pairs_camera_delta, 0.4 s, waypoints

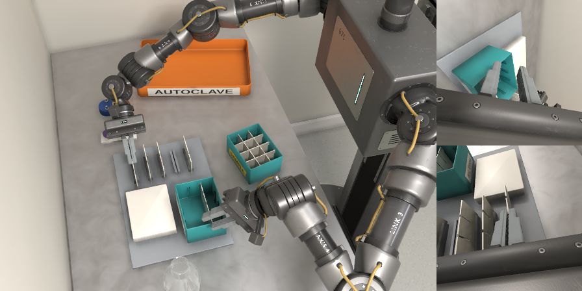R -245 40 1386, 22 97 -9, -96 20 -17, 2. L -16 184 1192, -78 35 52, -61 -64 -47, 28. Camera 1174, 0 -62 -78

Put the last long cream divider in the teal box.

R: position x=+1 y=-11 z=-12 grip=-1 | L: position x=+0 y=+0 z=+0
